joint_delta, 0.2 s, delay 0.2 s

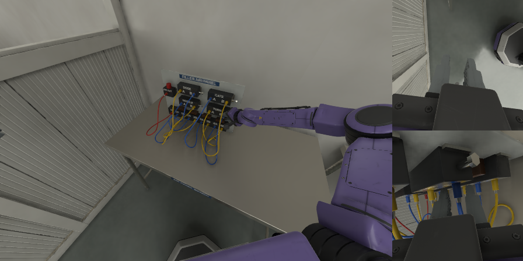R joints 124 48 31 94 44 16 -48, 686 -303 188, 78 17 -60, -42 -57 -70, 26. L joints 135 62 53 51 -22 -120 -17, 536 566 382, 19 -20 -96, -71 -71 0, 25. Torso joints 824. Base. Head -11 46. Camera 131 -15 691, 68 -13 -72, -19 -98 0

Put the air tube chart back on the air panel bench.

R685513430647549770471521 L494495501491502501495500 B500500500 E500500
